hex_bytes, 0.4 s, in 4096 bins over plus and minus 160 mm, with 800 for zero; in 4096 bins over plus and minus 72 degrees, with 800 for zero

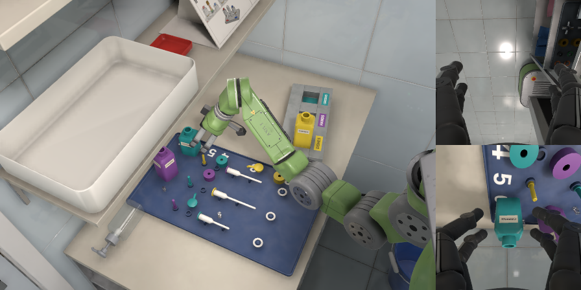R -111 945 820, -47 87 17, -35 0 -94, 69, tips 18 -43 146, 18 42 146, -18 42 146, -18 -42 146. L -259 1064 108, 0 100 0, 51 0 86, 126, tips 18 74 147, 18 -74 147, -18 -74 147, -18 74 147. Base. Camera 1873, -5 77 64, 100 7 0

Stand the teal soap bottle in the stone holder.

6F7809A1B800800800727800800800800800800800800800800800800800800800800800800000800800800800800800800800800800800800800800800
